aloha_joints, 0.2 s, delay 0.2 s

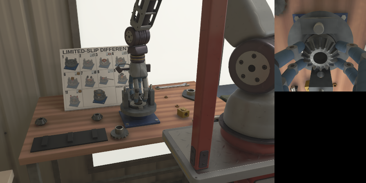R joints -24 35 116 1 29 23, 668 203 105, -1 0 -100, 100 1 -1, 54, tips 19 -35 146, 18 35 146, -18 35 146, -18 -35 147. Torso joints 515. Base. Camera -237 421 496, 90 -21 -37, -24 -97 -2
[-0.424, 0.614, 2.031, 0.014, 0.501, 0.398, 0.43, 0.019, -0.035, 0.146, 0.018, 0.035, 0.146, -0.018, 0.035, 0.146, -0.018, -0.035, 0.147, 0.515, 0.000, 0.000, 0.000]

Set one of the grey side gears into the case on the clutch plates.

[-0.422, 0.652, 2.031, 0.027, 0.465, 0.383, 0.31, 0.019, -0.017, 0.142, 0.019, 0.010, 0.140, -0.017, 0.010, 0.140, -0.017, -0.010, 0.140, 0.515, 0.000, 0.000, 0.000]
